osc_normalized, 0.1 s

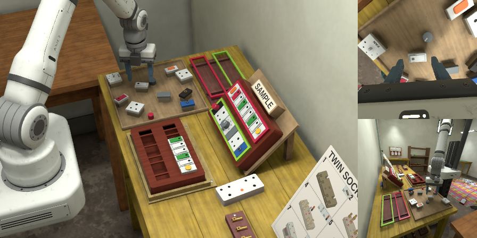R 431 398 62, 0 0 -100, 91 -41 0, 59. Base. Camera 177 -1162 1225, 18 74 -65, 96 -28 -6

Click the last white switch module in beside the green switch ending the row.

[0.002, 0.000, -0.032, 0.000, 0.000, 0.000, -0.08, 0.000, 0.000, 0.000]
